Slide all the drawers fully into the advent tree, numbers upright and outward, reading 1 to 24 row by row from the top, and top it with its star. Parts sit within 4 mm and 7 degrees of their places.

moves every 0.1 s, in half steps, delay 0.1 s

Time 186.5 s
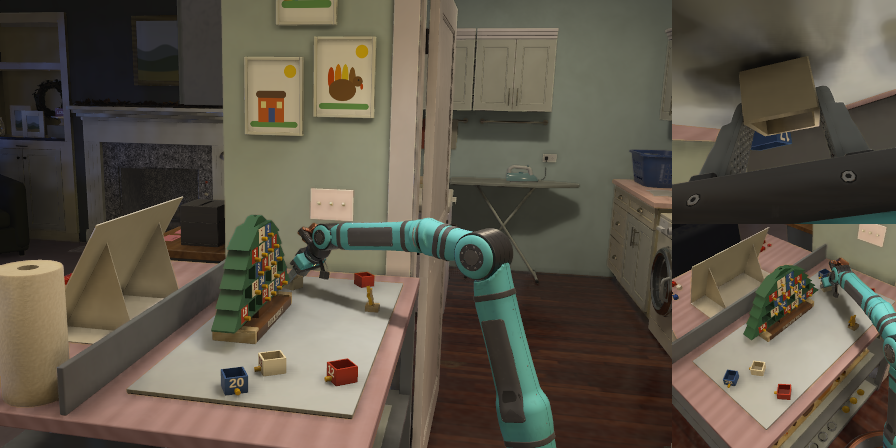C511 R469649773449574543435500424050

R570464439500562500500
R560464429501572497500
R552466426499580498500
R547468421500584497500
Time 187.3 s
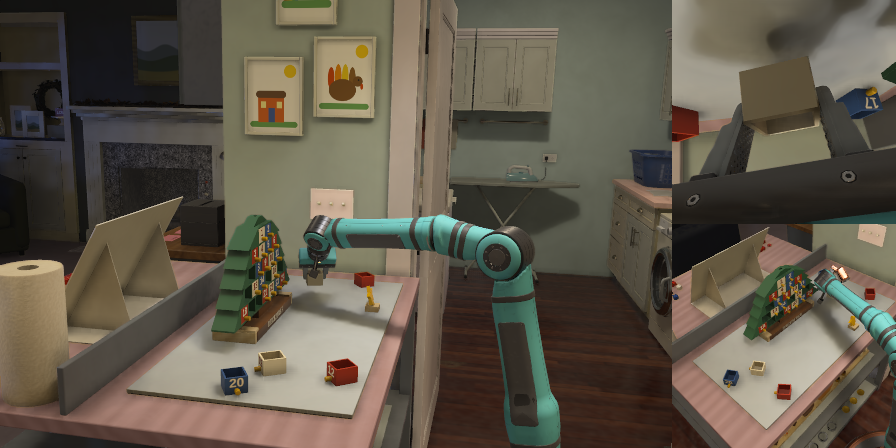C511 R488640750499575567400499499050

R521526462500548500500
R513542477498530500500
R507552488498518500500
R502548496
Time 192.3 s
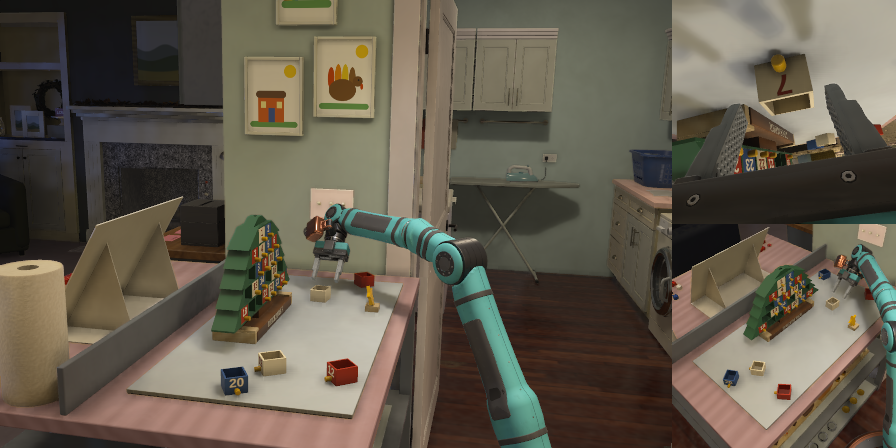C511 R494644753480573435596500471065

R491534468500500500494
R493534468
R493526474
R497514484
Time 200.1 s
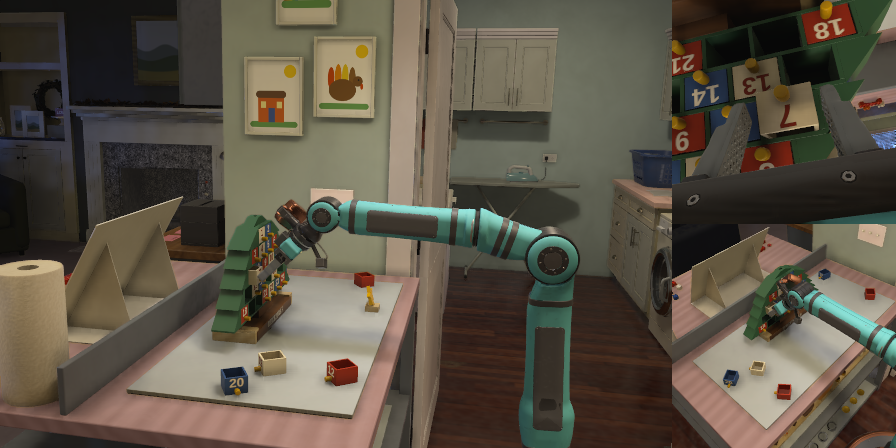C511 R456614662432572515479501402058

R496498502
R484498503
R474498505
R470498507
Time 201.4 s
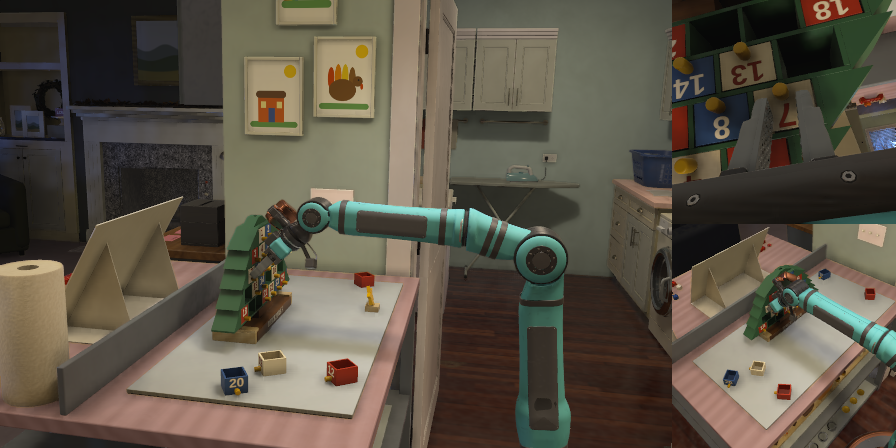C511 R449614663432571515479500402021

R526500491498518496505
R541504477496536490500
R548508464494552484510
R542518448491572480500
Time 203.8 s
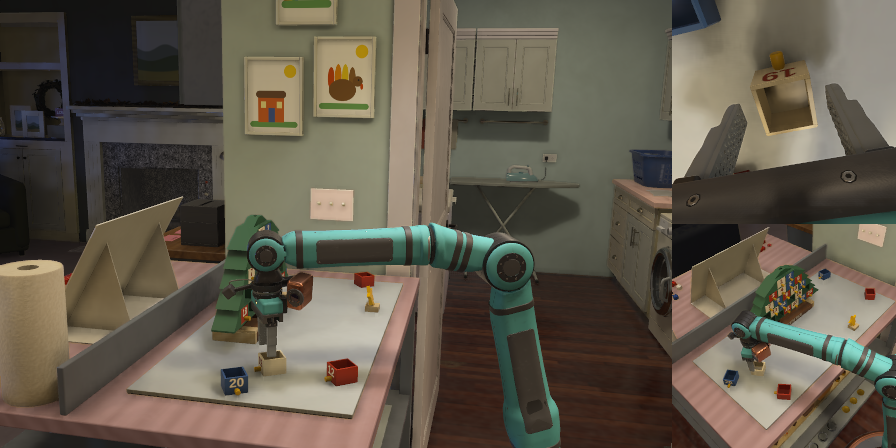C511 R463643605501600501466500594066

hold
R504496501
hold
hold
R503496503
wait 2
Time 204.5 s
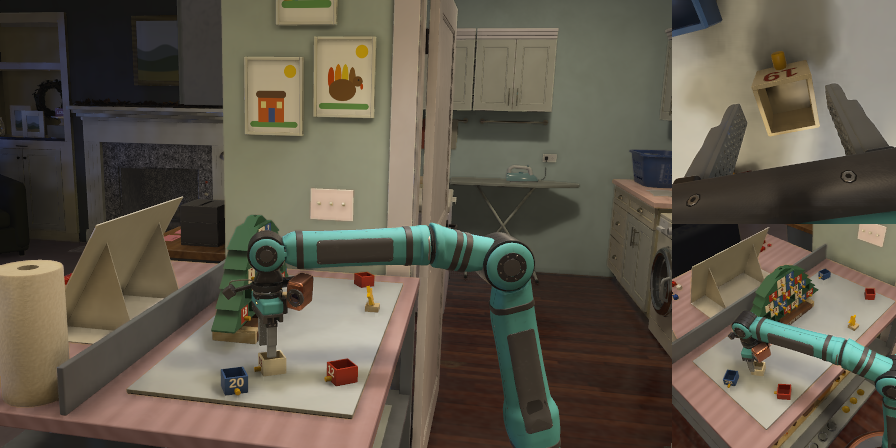C511 R464643605501600500466500594066

R504496501
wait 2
R504504501
R502512501
R502526501
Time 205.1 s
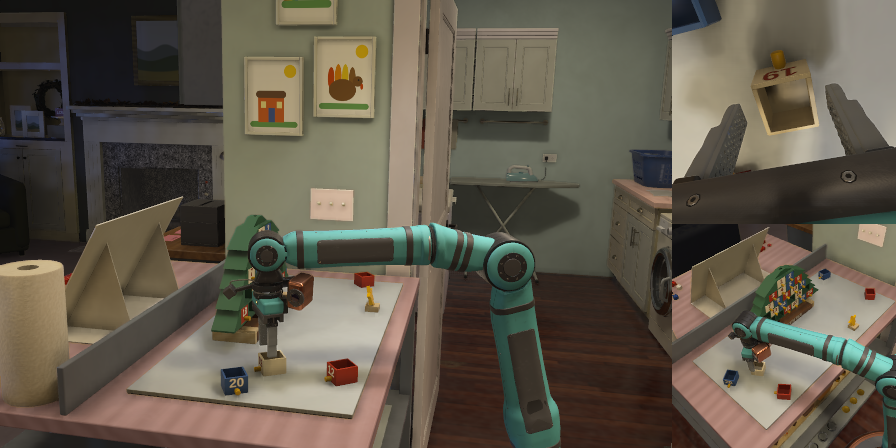C511 R464644605501600500466500594066

R501534503499502502493
R503534503
R503526503
R504514501500500500500
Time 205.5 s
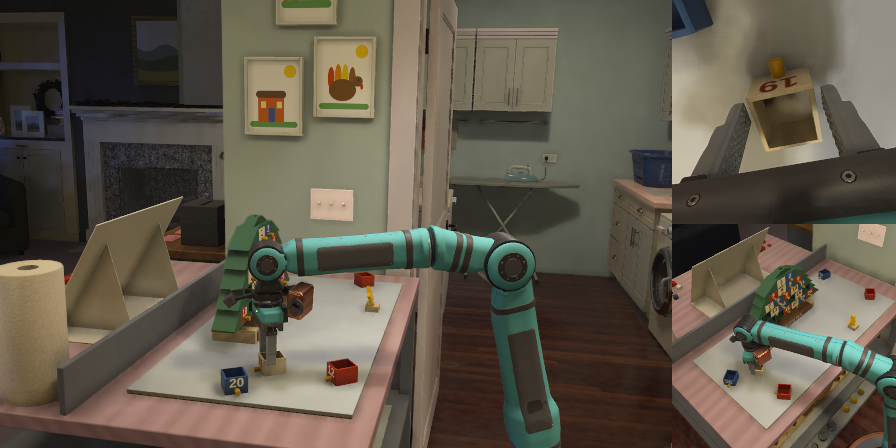C511 R464650606500600500466500594059

hold
hold
R502496501500500500486
hold
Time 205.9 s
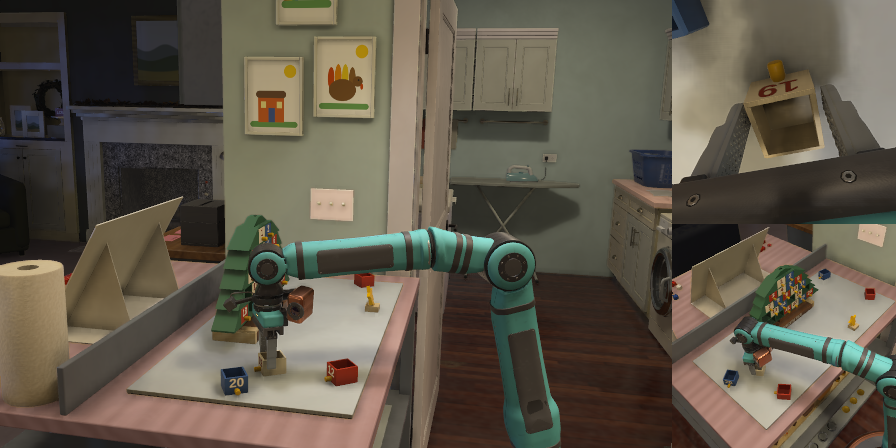C511 R464651606500600500466500594056

hold
hold
R502498501500500500494
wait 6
R503494503500494500500
R504490508500486500500
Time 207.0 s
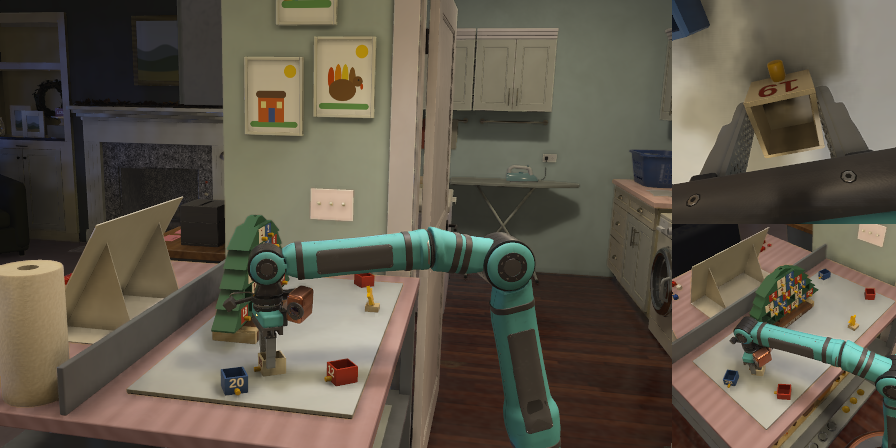C511 R464651606501600500466500594050

R505484516500470500500
R506484524499454502500
R509486532500432500500
R509490539500418500500
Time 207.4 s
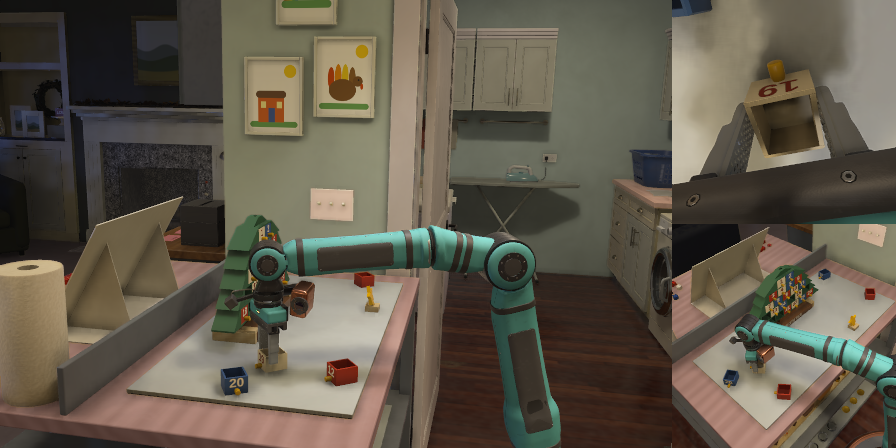C511 R464649609500600500445500583050

R510494543500408500500
R509496545500406500500
R510498542501410502500
R508502538501418502500
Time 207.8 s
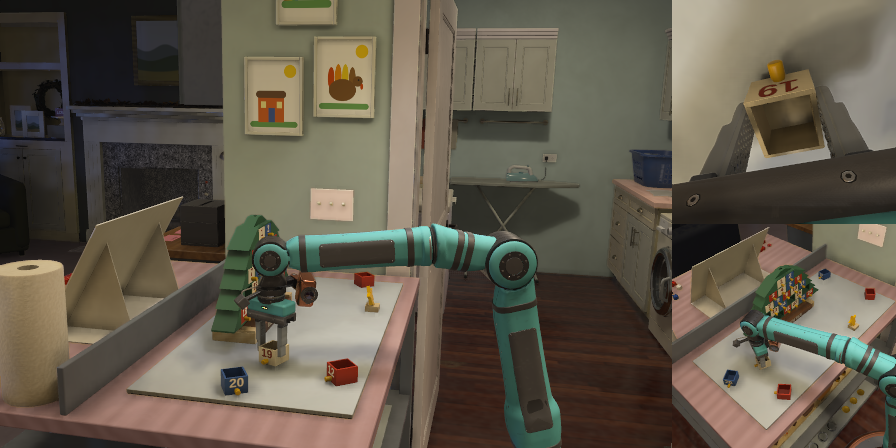C511 R465648615500600499413501549050

R506506528503436501500
R505508522502454499500
R505508513500474500500
R504508507
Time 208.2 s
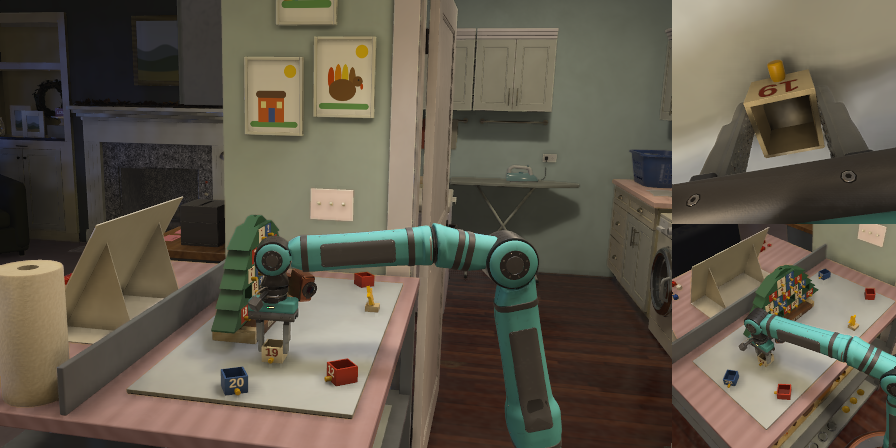C511 R466650620500600500401500514050

hold
R502500500
hold
hold
hold
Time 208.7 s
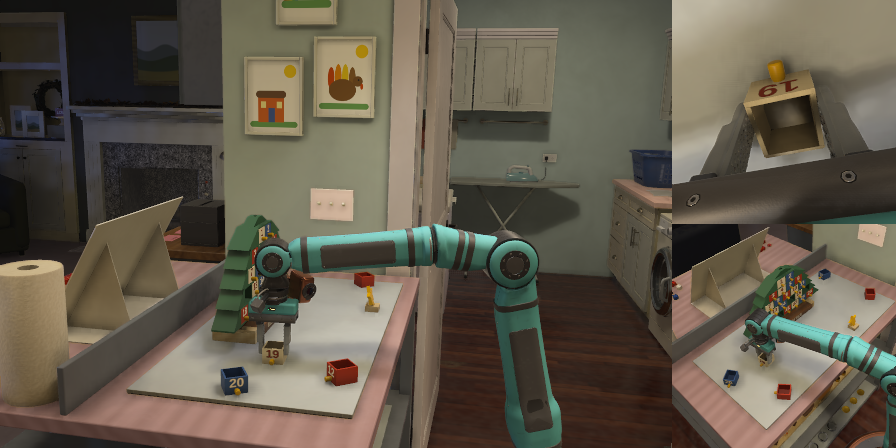C511 R466651620500600500401500512050

R502498502500500500515
hold
hold
hold
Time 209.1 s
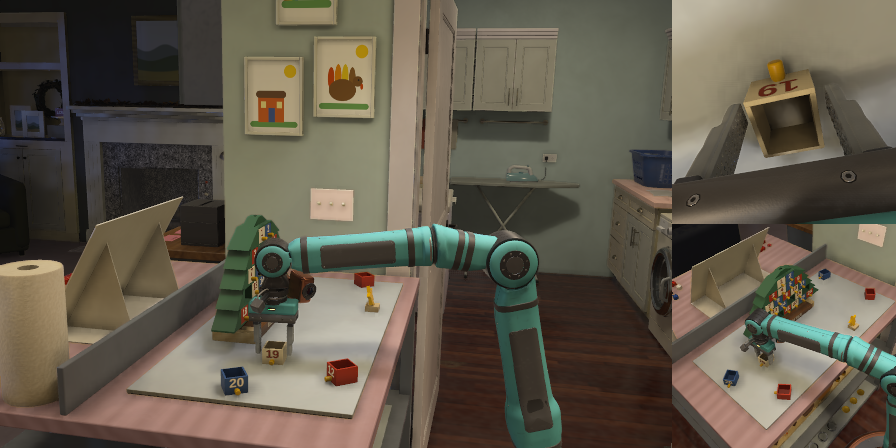C511 R466651620500600500401500512065

R504496500502500500500
R502496500512500499500
R502498498526500497500
R501500496550500494500
R502500495571500492500
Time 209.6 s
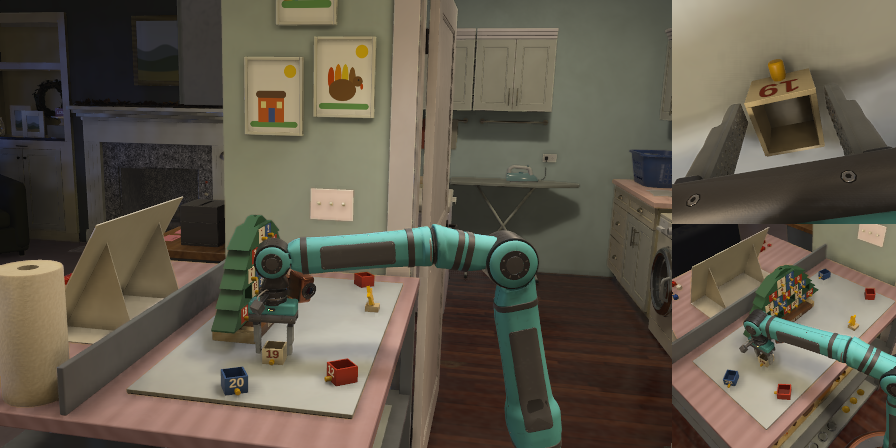C511 R466651620501600508401500512065

R502498493587500491500
R500496491590500491494
R501496492575498492500
R501496494555500494500
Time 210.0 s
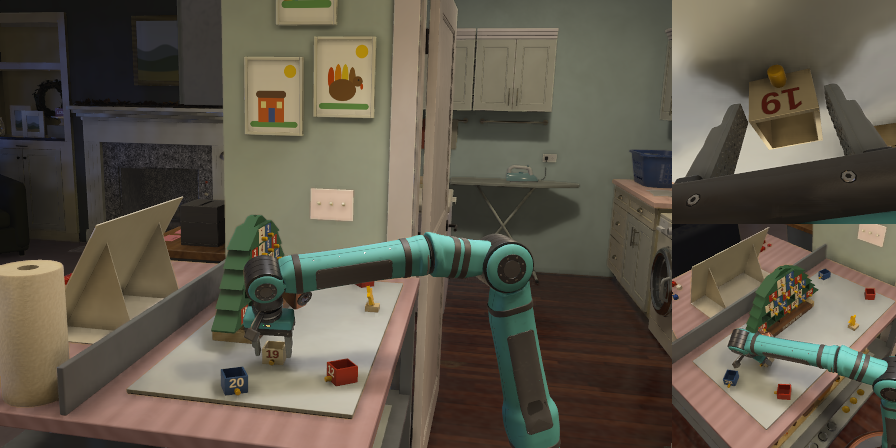C511 R466651619506588547401500512064

R502494500531500497500
R504496501514500498486
R502498502
hold
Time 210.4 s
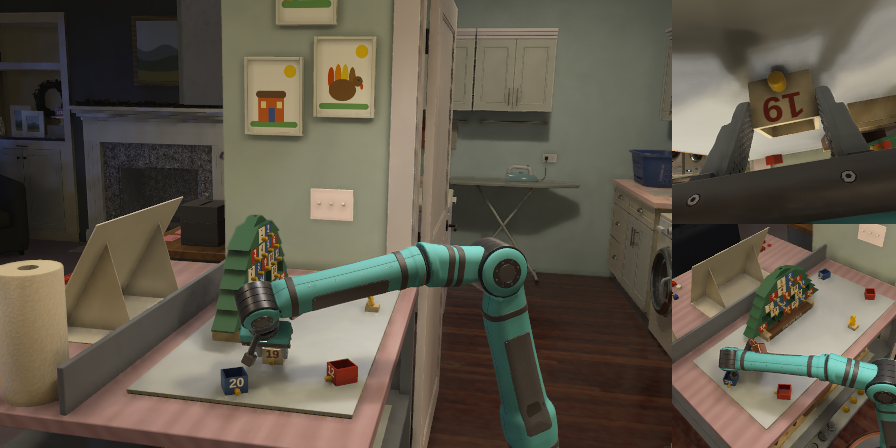C511 R466651618508573568401500512050

hold
R502498500500500500493
R502498500500500500504
hold
hold
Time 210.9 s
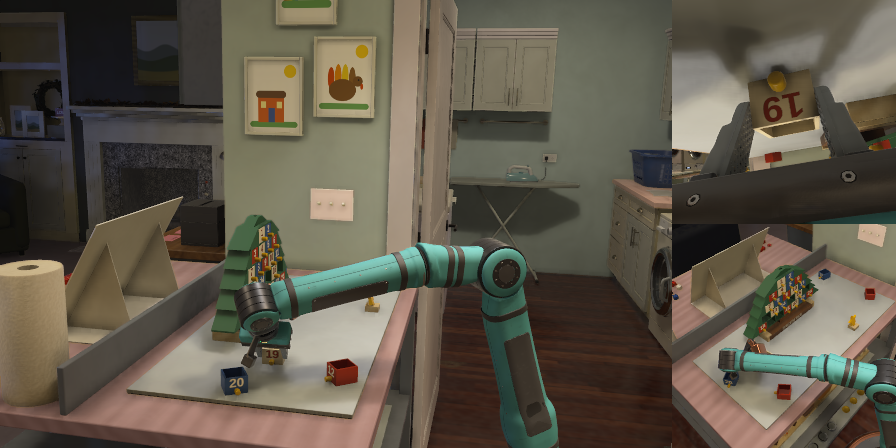C511 R466651618508573568401500512050

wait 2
R503488504498494500500
R503476508500486500500
R505460523500468500500
R506452541500450500500
R505452566500428502500
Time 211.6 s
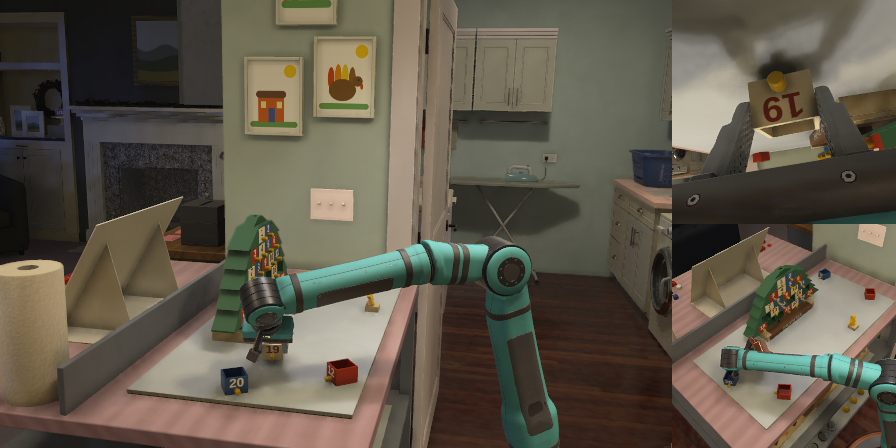C511 R466647619502573568400501501050

R505458585499412502500
R506466599499402502500
R507472602499400502500
R506478600499402502500
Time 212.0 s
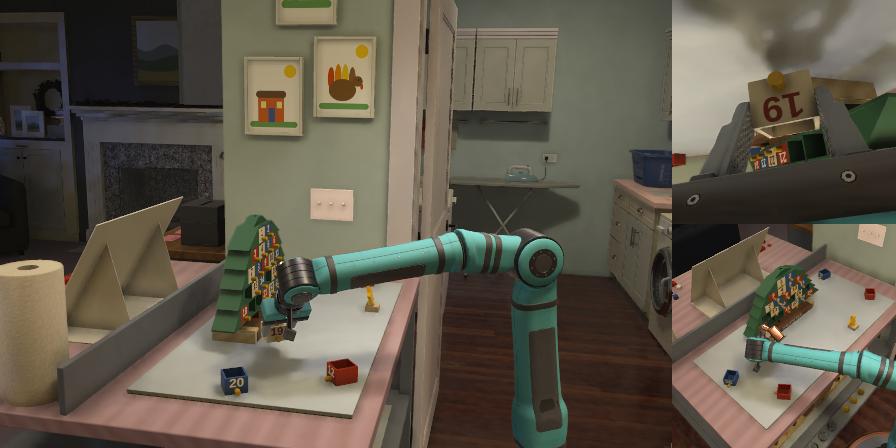C511 R466641635466574558415501448050

R506480595500408503500
R504482586500418503500
R501482579502426504500
R500482571501434504500
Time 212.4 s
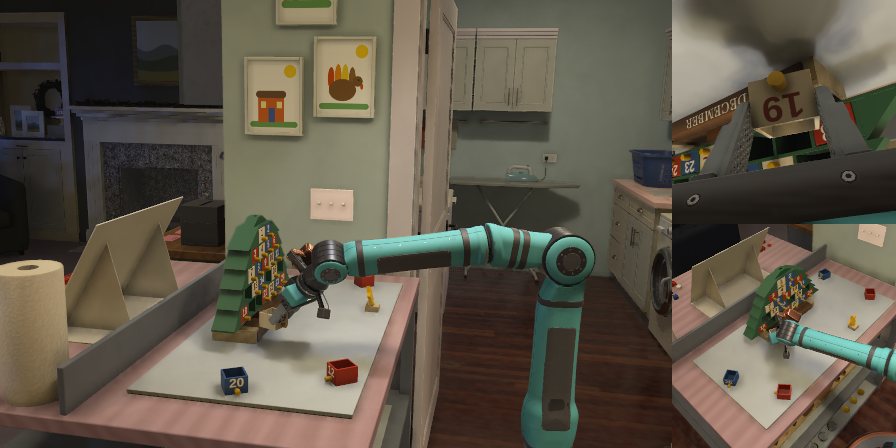C511 R467638648444574536446500416050

R494484564501444504500
R491486552500456502500
R485492535500470502500
R486496520
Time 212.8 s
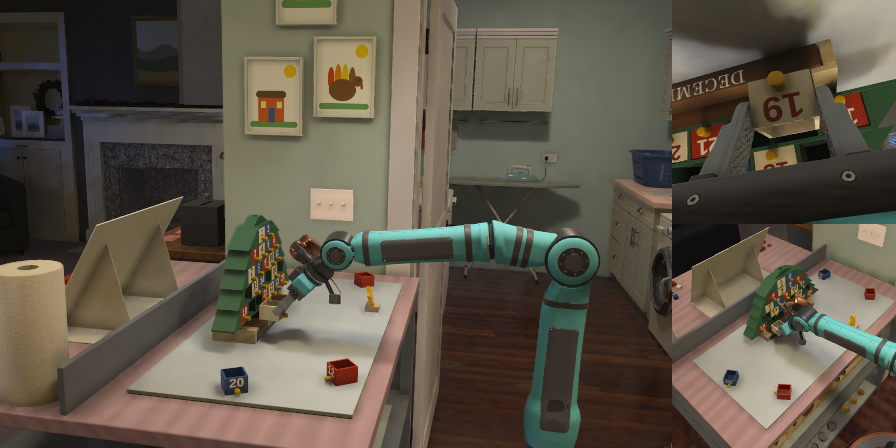C511 R465636659434574516476500403050

hold
hold
hold
R490496502
R480494503
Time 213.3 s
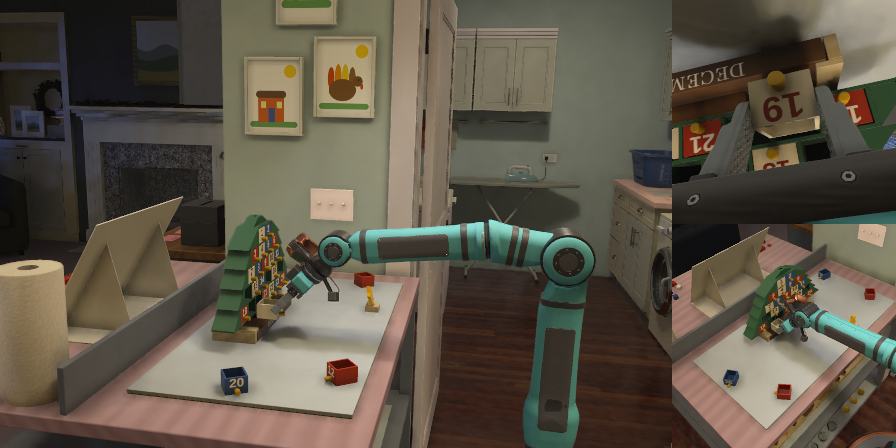C511 R464636660433573514479500402050

R472496505
R474498505
R478498503500498500500
R480496503
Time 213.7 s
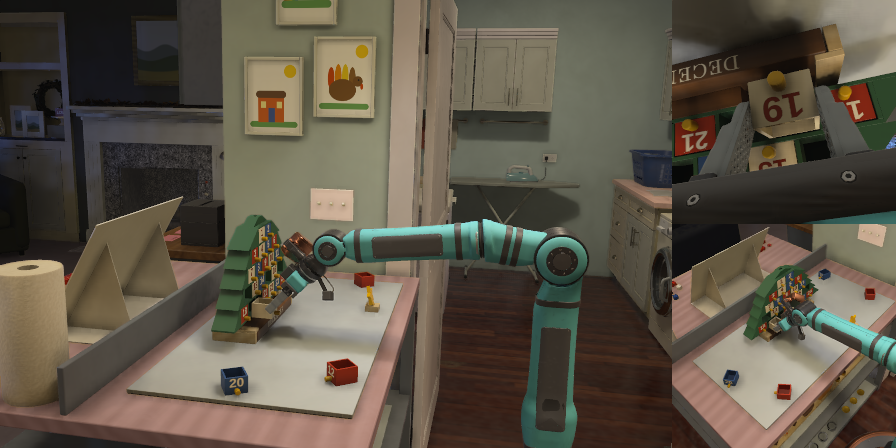C511 R459636661434573514479500402050

R474496505
R464498508
R462498508
R466496508
